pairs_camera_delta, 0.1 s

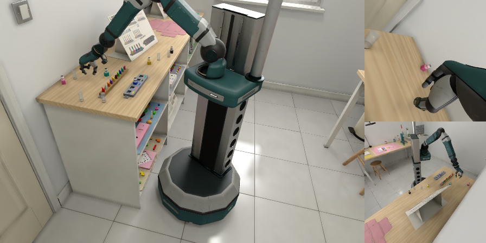R -504 -266 1338, -13 59 80, -99 -4 -14, 16, tips 15 25 124, 15 69 126, 6 43 74. Base. Camera 1526, 6 -78 -62

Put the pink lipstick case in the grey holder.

position x=-57 y=-2 z=-4 rotation rx=+6.0 ry=-5.8 rz=-3.7 grip=-1 thumb thumb_x=+0 thumb_y=-1 thumb_z=+0 index index_x=+0 index_y=+0 index_z=+0 middle middle_x=+0 middle_y=+0 middle_z=+0 | base forward=+0 left=+0 turn_left=+0.0
